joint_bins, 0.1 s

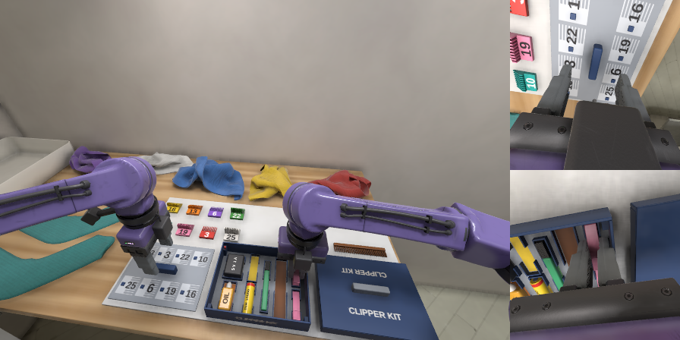R joints 96 46 90 120 -48 -112 -59, 409 -119 30, 0 0 -100, -18 -98 0, 13. L joints 124 53 66 117 -38 -103 -10, 438 188 80, 0 0 -100, -98 19 0, 60. Torso joints 550. Base. Camera 137 -6 521, 80 -5 -59, -6 -100 0

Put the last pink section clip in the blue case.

129 128 128 128 129 128 128 34 128 128 128 128 128 128 128 163 128 128 128 128
